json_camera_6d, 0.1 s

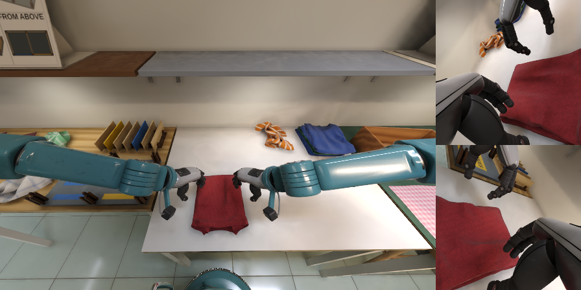R 93 158 497, 0 70 71, -66 -53 53, 51, tips 15 14 124, 21 79 125, 4 80 125. L -85 157 497, 0 70 71, -66 53 -53, 50, tips 15 -14 124, 21 -79 126, 4 -80 126. Base. Head 0 46. Camera 1338, 0 -70 -72
{"right": {"position": [0.093, 0.158, 0.497], "rotation": [-0.751, 0.470, -0.464, -0.660, -0.534, 0.528], "gripper": 0.051, "thumb": [0.015, 0.014, 0.124], "index": [0.021, 0.079, 0.125], "middle": [0.004, 0.080, 0.125]}, "left": {"position": [-0.085, 0.157, 0.497], "rotation": [0.748, 0.471, -0.467, -0.663, 0.533, -0.526], "gripper": 0.050, "thumb": [0.015, -0.014, 0.124], "index": [0.021, -0.079, 0.126], "middle": [0.004, -0.080, 0.126]}, "base": [0.000, 0.000, 0.000], "head": [-0.001, 0.799]}

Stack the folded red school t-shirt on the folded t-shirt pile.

{"right": {"position": [0.086, 0.144, 0.514], "rotation": [-0.826, 0.403, -0.394, -0.563, -0.571, 0.597], "gripper": 0.051, "thumb": [0.015, 0.014, 0.124], "index": [0.021, 0.080, 0.125], "middle": [0.004, 0.080, 0.125]}, "left": {"position": [-0.078, 0.142, 0.514], "rotation": [0.824, 0.405, -0.398, -0.567, 0.569, -0.595], "gripper": 0.051, "thumb": [0.015, -0.014, 0.124], "index": [0.021, -0.080, 0.126], "middle": [0.004, -0.080, 0.126]}, "base": [0.000, 0.000, 0.000], "head": [-0.001, 0.796]}
